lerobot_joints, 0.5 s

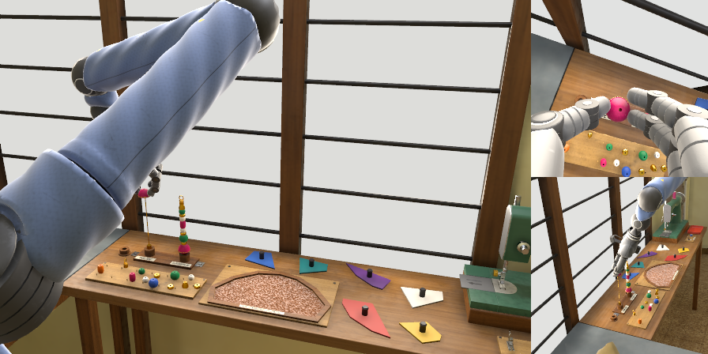R joints 125 23 -115 115 -69 -2 -104, 783 -50 1017, 45 -3 -89, 20 -97 14, 20, tips 0 -23 177, 15 19 177, -15 21 178. Torso joints 573. Camera -345 -691 1493, 91 24 -33, 25 -97 1
{"j1.pos": 125.3, "j2.pos": 23.4, "j3.pos": -114.8, "j4.pos": 114.7, "j5.pos": -69.5, "j6.pos": -2.0, "j7.pos": -104.5, "grip.pos": 13, "thumb_x.pos": 0.0, "thumb_y.pos": -22.9, "thumb_z.pos": 176.5, "index_x.pos": 15.2, "index_y.pos": 18.7, "index_z.pos": 177.2, "middle_x.pos": -15.2, "middle_y.pos": 21.4, "middle_z.pos": 178.4, "t1.pos": 572.6}

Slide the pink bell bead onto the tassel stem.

{"j1.pos": 123.6, "j2.pos": 22.9, "j3.pos": -116.3, "j4.pos": 115.3, "j5.pos": -68.0, "j6.pos": -4.5, "j7.pos": -103.7, "grip.pos": 4, "thumb_x.pos": 0.0, "thumb_y.pos": -20.4, "thumb_z.pos": 175.8, "index_x.pos": 15.2, "index_y.pos": 18.3, "index_z.pos": 177.0, "middle_x.pos": -15.2, "middle_y.pos": 18.3, "middle_z.pos": 177.5, "t1.pos": 571.3}
